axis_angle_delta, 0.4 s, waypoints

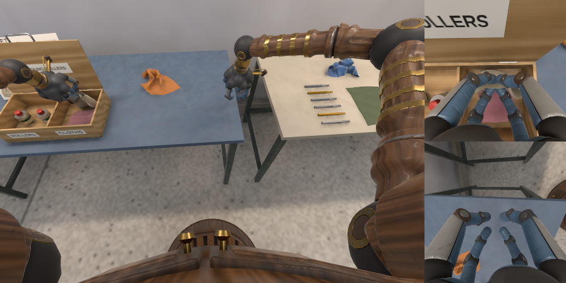R 789 -166 120, 21 0 -98, -69 71 -15, 35, tips 0 -28 179, 27 0 179, 0 27 179, -27 0 179. L 826 636 131, 51 0 -86, 60 -71 36, 6, tips 0 14 177, 10 4 176, -2 -11 177, -12 -2 176. Base. Camera 106 -2 794, 51 -4 -86, -7 -100 0

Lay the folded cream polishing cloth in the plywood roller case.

right position: 0.0 0.0 0.0; rotation: 1.00 -0.01 -0.03 0.1; gripper: 3.5; thumb: 0.0 0.1 0.0; index: 0.0 0.0 0.0; middle: 0.0 0.0 0.0; ring: 0.0 0.0 0.0
left position: -5.3 0.0 -5.1; rotation: 0.00 1.00 0.00 11.4; gripper: 0.0; thumb: 0.0 -1.5 -0.9; index: -2.4 -0.4 -1.7; middle: 0.2 2.5 -1.7; ring: 2.2 0.2 -1.5
